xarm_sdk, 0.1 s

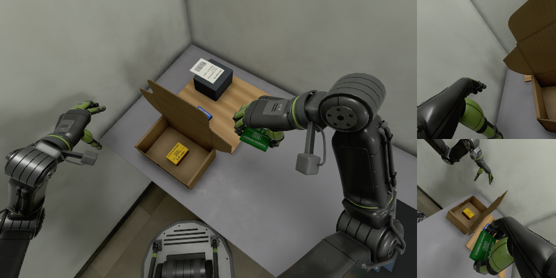R 407 -306 261, 0 -1 -100, 53 85 -1, 64, tips 15 5 124, 21 85 126, 4 85 125, -12 84 122, -27 82 109. L 515 135 179, 32 -2 -95, -94 11 -32, 96, tips 15 12 123, 21 -106 124, 4 -106 125, -13 -107 122, -28 -104 102. Base. Camera 223 -203 710, 39 2 -92, -7 -100 -5
right.set_servo_cartesian([407.2, -306.0, 260.6, -179.5, 0.4, 148.2])
right.set_gripper_position(570)
right.move_thumb(15.3, 5.5, 124.4)
right.move_index(20.7, 84.8, 125.6)
right.move_middle(3.9, 84.9, 125.3)
right.move_ring(-12.5, 84.3, 121.6)
right.move_little(-27.5, 82.4, 109.1)
left.set_servo_cartesian([515.1, 135.2, 179.1, -161.1, 0.8, -96.2])
left.set_gripper_position(850)
left.move_thumb(15.0, 12.0, 123.1)
left.move_index(21.1, -105.7, 124.2)
left.move_middle(4.0, -106.2, 125.3)
left.move_ring(-12.6, -106.9, 121.5)
left.move_little(-28.2, -104.4, 102.2)
base.move(0.0, 0.0, 0.0)

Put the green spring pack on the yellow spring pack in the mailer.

right.set_servo_cartesian([366.5, -267.4, 271.5, -179.5, -0.2, 145.7])
right.set_gripper_position(438)
right.move_thumb(14.8, 23.2, 123.5)
right.move_index(20.2, 74.9, 124.7)
right.move_middle(4.2, 80.0, 124.4)
right.move_ring(-12.8, 80.5, 121.3)
left.set_servo_cartesian([515.1, 135.2, 179.2, -161.2, 0.8, -96.2])
base.move(0.0, 0.1, 0.0)
